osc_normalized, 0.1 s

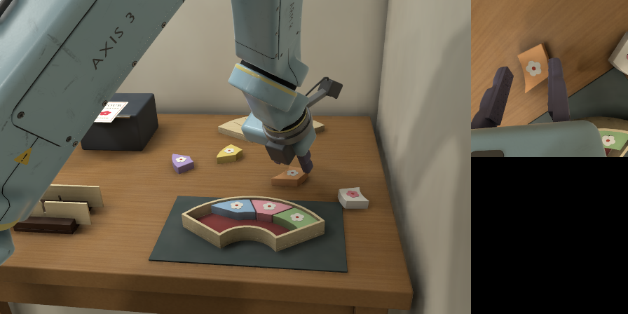R 562 -267 38, 41 -23 -88, -50 -87 -1, 42. Camera -90 -276 403, 87 15 -47, 15 -99 -5

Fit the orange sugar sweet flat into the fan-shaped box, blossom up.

[0.002, 0.003, -0.029, 0.000, 0.000, 0.000, -0.16]
